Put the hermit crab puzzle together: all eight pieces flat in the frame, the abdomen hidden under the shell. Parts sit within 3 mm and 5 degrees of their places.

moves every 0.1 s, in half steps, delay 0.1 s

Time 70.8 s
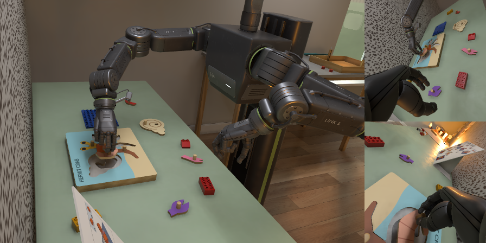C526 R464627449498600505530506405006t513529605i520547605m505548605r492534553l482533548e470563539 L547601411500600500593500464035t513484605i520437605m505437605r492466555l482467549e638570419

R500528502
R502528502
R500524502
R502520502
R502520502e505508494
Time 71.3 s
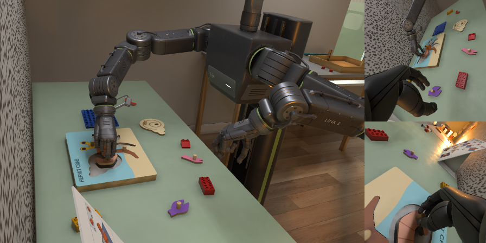C526 R464632449496600508532509405006t513529605i520547605m505548605r492534553l482533548e472566537 L547601411500600500593500464035t513484605i520437605m505437605r492466555l482467549e638570419

R502518504
R500516504
R500514504
R502512502
hold
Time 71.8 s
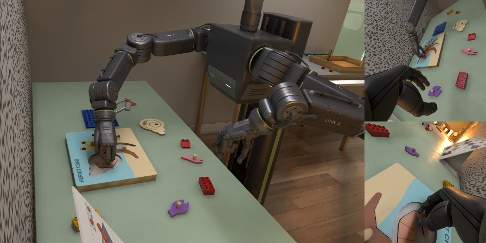C526 R464636449496600508531509405006t513529605i520547605m505548605r492534553l482533548e472567536 L547601411500600500593500464035t513484605i520437605m505437605r492466555l482467549e638570419

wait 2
R502498502t500502499m500499500
Rt500501500i500499500m500499500
R500496502t500499500i500501500m500501500
R500492502t500499500i500502500m500502500
R500484502t500498500i500503500m500503500
R501472506t500497500i500503500m500503500
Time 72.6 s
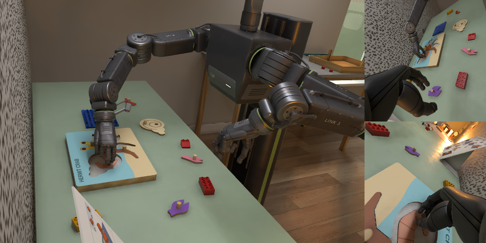C526 R464636449496600508531509405009t513527605i520548605m505550605r492534553l482533548e472568536 L547601411500600500593500464035t513484605i520437605m505437605r492466555l482467549e638570419

R495456528500498500500t500495500i500506500m500506500r500500501
R486442555498496498500t500491500i500511500m500510500l500500501
R477442592498494498500t500490499i500512500m500511500e465458589
R468450619496492498500r500500501l501500501e466462619
R464464641496492498500l501500501
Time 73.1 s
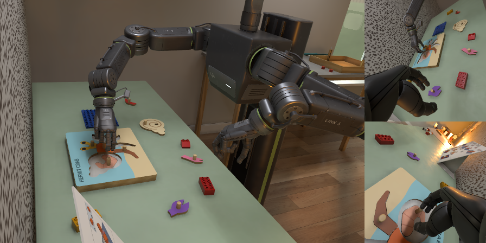C526 R461627458496600507534508406031t513518605i520561605m505561605r492534554l482533549e469562544 L547601411500600500593500464035t513484605i520437605m505437605r492466555l482467549e638570419

R462476653496490498500t500499500
R460486661498490498500r500499501
R459492663498490498500e504504641
R457496665498490498500e514502636
R459498665498490498500e523506629
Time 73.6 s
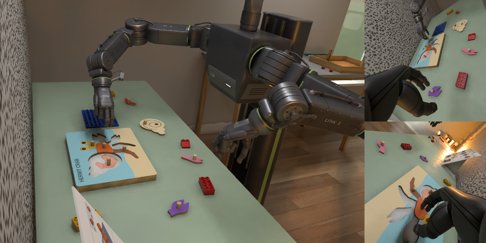C526 R453623489497600504540505408035t513515604i520563605m505563605r492534555l482533550e465560573 L547601411500600500593500464035t513484605i520437605m505437605r492466555l482467549e638570419

R459500665498490496500e532508624
R459504665498490496500e535510610
R457506665498490496500e538510598
R457508663498490498500e541510589
R460512657498490498500e540508576 Le502500500
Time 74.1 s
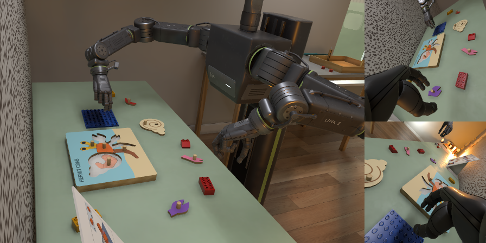C526 R445623522499600502546502411035t513515604i520563605m505563605r492534555l482533550e471561598 L547601411500600500593500464035t513484605i520437605m505437605r492466555l482467549e638570419

R465514647498490498500e538506564
R469516624498492498500e528508545
R476514596498494498500e517506528
R486510559
R493504531
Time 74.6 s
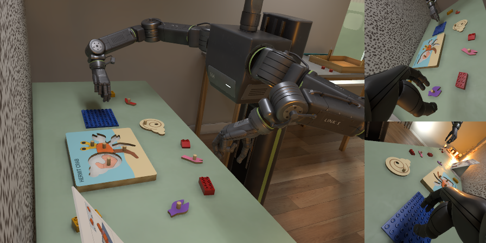C526 R438626548500600499551499414035t513515604i520563605m505563605r492533555l482533550e478563611 L547601411500600500593500464035t513484605i520437605m505437605r492466555l482467549e638571419

hold
hold
hold
hold
B497500495
B490500481
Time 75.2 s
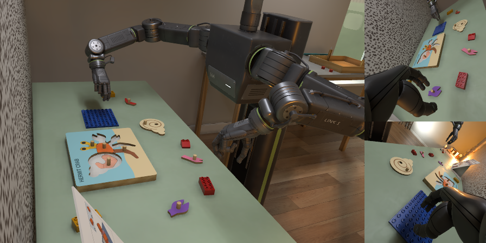C526 R437626550500600499551499414035t513515604i520563605m505563605r492533555l482533550e479563612 L547601411500600500593500464035t513484605i520437605m505437605r492466555l482467549e638571419

B480500463
B473500450
B470500446
B473500451
B481499465
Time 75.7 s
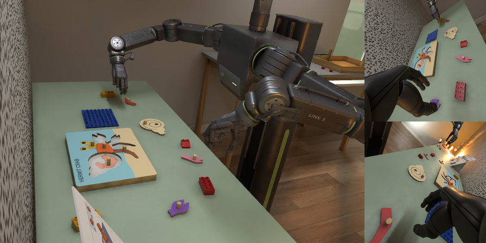C526 R454626577500600499537499407035t513515604i520563605m505563605r492533555l482533550e501563629 L541600423500600500587500450035t513484605i520437605m505437605r492466555l482467549e633571416

B492500485
hold
hold
hold
hold
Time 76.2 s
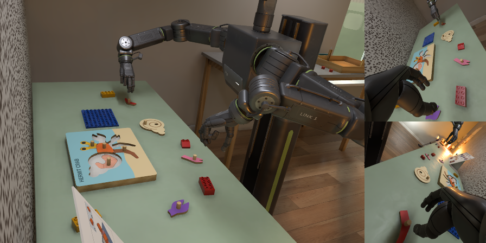C526 R459627582500600500533499406035t513515604i520563605m505563605r492533555l482533550e512563635 L539601425500600500585500447035t513484605i520437605m505437605r492466555l482467549e630571414

hold
hold
hold
R500526502t500503500i500497500m500497500
R501552506t500505500i500495500m500495500
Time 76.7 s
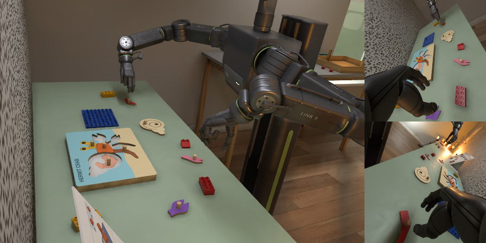C526 R459627583500600499533499406035t513515604i520563605m505563605r492533555l482533550e512563635 L539601425500600500585500447035t513484605i520437605m505437605r492466555l482467549e630571414

R501566506t500505500i500495500m500495500
R504564504502498500500t500504500i500495500m500495500
R502550504t500504500i500495500m500495500
R502536502t500504500i500495500m500495500
R502520500t500504500i500495500m500495500
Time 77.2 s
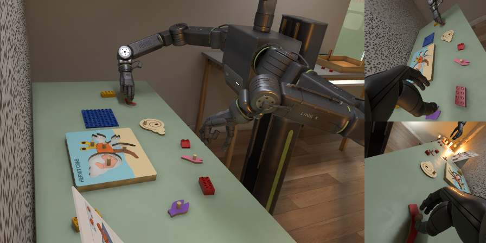C526 R459638584501600500534500406020t513522604i520555605m505555605r492533555l482533550e511567633 L539601425500600500585500447035t513484605i520437605m505437605r492466555l482467549e630571414

Rt500504500i500495500m500495500
Rt500504500i500495500m501495500
R502498500t500504500i500496500m501495500
R502492502t500505500m500497500
R500484502500500498500t500502499m500499499
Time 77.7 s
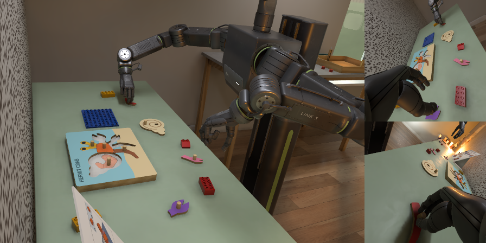C526 R459640583500600500534500406008t513527605i520548606m506548606r492533555l482533550e510568632 L539601425500600500585500447035t513484605i520437605m505437605r492466555l482467549e630571414

R500472500498500496500r500500499l500500499
R500458496498504496500m500499499
R503444474498516496500i499498500m500498500r500501498e503472508
R505432446500530498500t500502500i499498499
R509434410500550500500
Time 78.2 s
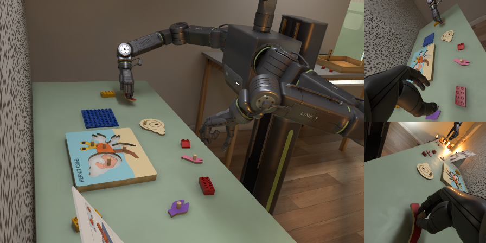C526 R459633582503600500529499404007t513528604i520548606m506548605r492534554l482533549e511566633 L539601425500600500585500447035t513484605i520437605m505437605r492466555l482467549e630571414

R512444383500566500500i500499499l500501499
R512460359498580500500
R514474347498586500500e471464473
R514484343496586502500
R516488347496584502500
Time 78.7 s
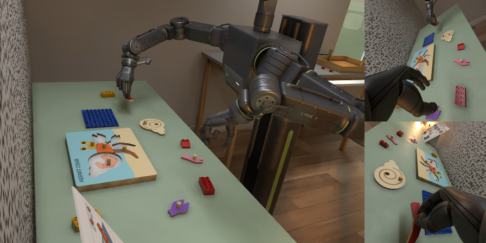C526 R461624556503600501480502402007t513527605i520547605m506548606r492534553l482534548e510560633 L539601425500600500585500447035t513484605i520437605m505437605r492466555l482467549e630571414

R518492345496584502500e438490417 Le500502500
R518494341496586502500
R515498335494590503500
R511498330493594505500
R511500330495596506500e439534311
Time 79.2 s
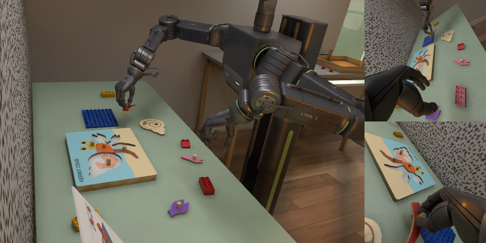C526 R464624525503600499428502431007t513527605i520547605m506548606r492534553l482534548e497558615 L539601425500600500585500447035t513484605i520437605m505437605r492466555l482467549e630571414

R513504330495596506500e456522284
R515508337498592504500e479498273
R516510347498586504500e505478269 Le502500500
R513510369500574504500e525474293
R510510397500560504500
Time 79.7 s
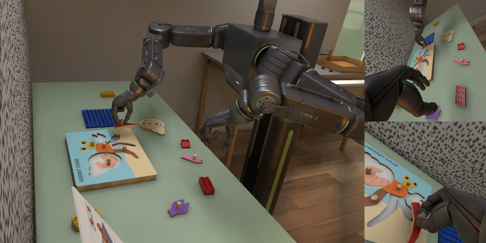C526 R466625491501600497401500488007t513527605i520547605m506548606r492534553l482534548e488560574 L539601425500600500585500447035t513484605i520437605m505437605r492466555l482467549e630570414

R509506431500540504500
hold
hold
hold
hold
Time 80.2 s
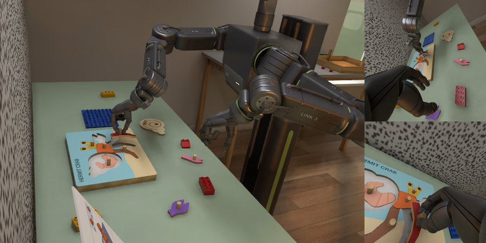C526 R467627480498600497401499510007t513527605i520547605m506548606r492534553l482534548e493560552 L539601425500600500585500447035t513484605i520437605m505437605r492466555l482467549e630571414

hold
R502508498504498498500
R502516496509496495500
R503518494511494495500
R502516496509494495500
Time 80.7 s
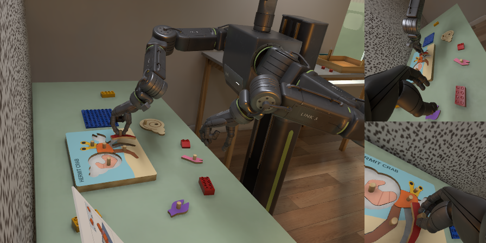C526 R467628479500600500400500509007t513527605i520547605m506548606r492534553l482534548e494561551 L539601425500600500585500447035t513484605i520437605m505437605r492466555l482467549e630571414

R502520498e505524488
R502526502e505532494 Le500498498
R502526502502500500500e506534499
R502524504
R502520502
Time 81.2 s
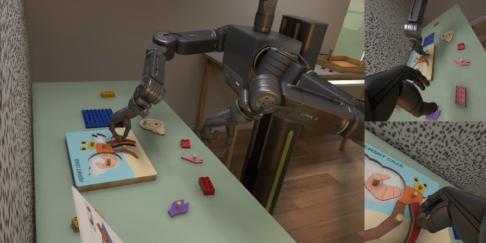C526 R467633479502600503400501507007t513527605i520547605m506548606r492534553l482534548e495566549 L539601425500600500585500447035t513484605i520437605m505437605r492466555l482467549e630571414

R502518502
R502514502
R502512502
hold
hold
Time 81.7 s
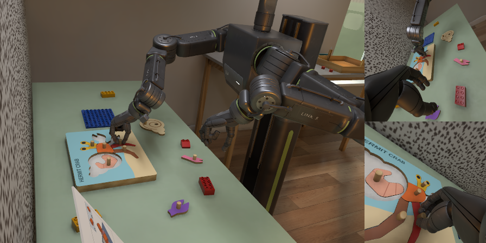C526 R467637479501600504400501507007t513527605i520547605m506548606r492534553l482534548e496569549 L539601425500600500585500447035t513484605i520437605m505437605r492466555l482467549e630570414

hold
Ri500499500 L487518491500504500500
R500496502t500501500i500499500m500499500 L470540477500508500500e470498479
Rt500499500i500501500m500501500 L450568459500512500500
R500494502t500498500m500502500 L435588447500516500500
R502484502t500498500i500503500m500502500 L429602443498518500500
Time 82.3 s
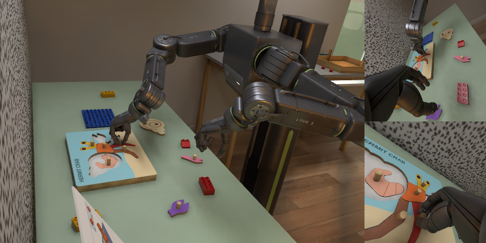C526 R467637479501600504400501507008t513527605i520548605m506548606r492534553l482534548e496569548 L535606422500600501583500444035t513484605i520437605m505437605r492466555l482467549e626569412

R501468506t500497500i500503500m500503500e494476503 L431606443498518502500
R499426528500496500500t500494500i500508500m500508500r500500501l500500501e481432530 L443594452498514502500e411472463
R496382558498490500500t500489500i500513500m500513500e472376559 L456576461498512502500e423470470
R494356596500482500500t500492500e476324594 L474546477e446480480
R493352628500476500500r500500501e489320628 L487524491e471488491
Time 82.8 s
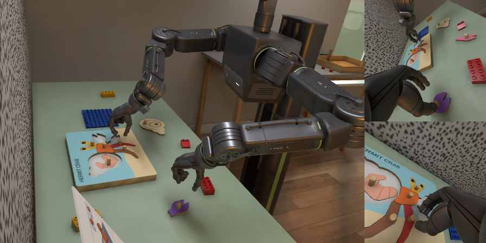C526 R466627482501600503400501505023t513520605i520556605m506557606r492534554l482534549e493560553 L522626411501600501575500434035t513484605i520437605m505437605r492466555l482467549e609564403

R494366654502472498500l500500501e507336653
R497384667500470498500r500499501e522370675
R503412673500470498500e533416690
R508438676500468498500l500499500e542462699
R516464675502468498500e554492702
